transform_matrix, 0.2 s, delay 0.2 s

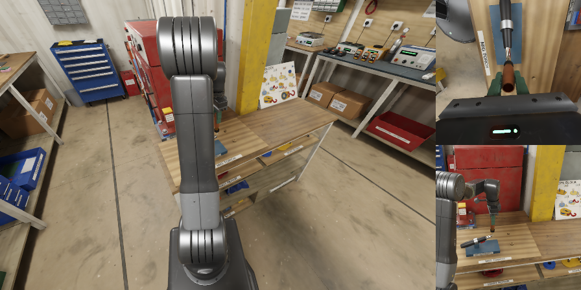R 567 -122 1074, -1 1 -100, 94 35 0, 25. Camera -87 -15 1524, 72 -12 -69, -17 -99 0
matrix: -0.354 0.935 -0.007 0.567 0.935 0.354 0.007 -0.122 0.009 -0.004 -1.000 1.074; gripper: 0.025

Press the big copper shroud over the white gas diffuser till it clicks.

matrix: -0.356 0.934 -0.007 0.567 0.934 0.356 0.007 -0.122 0.009 -0.004 -1.000 1.064; gripper: 0.000
